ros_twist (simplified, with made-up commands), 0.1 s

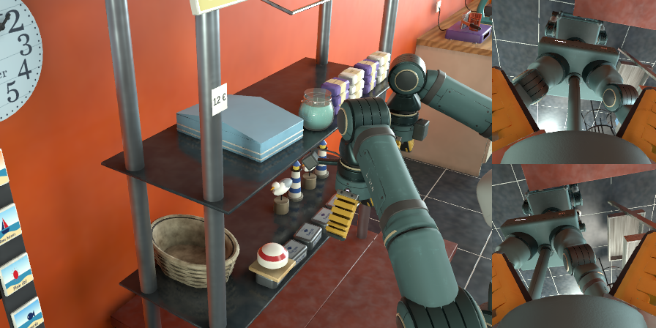R 336 -204 385, 0 0 -100, 0 -100 0, 87. L 317 51 385, 0 0 -100, 0 -100 0, 87. Camera 30 803 928, 50 -72 -48, -82 -57 0

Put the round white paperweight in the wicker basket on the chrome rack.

right_twist: {linear: {x: 0.000, y: 0.000, z: 0.000}, angular: {x: 0.00, y: 0.00, z: 0.00}}
right_gripper: {position: 0.087}
left_twist: {linear: {x: 0.000, y: 0.000, z: 0.000}, angular: {x: 0.00, y: 0.00, z: 0.00}}
left_gripper: {position: 0.087}
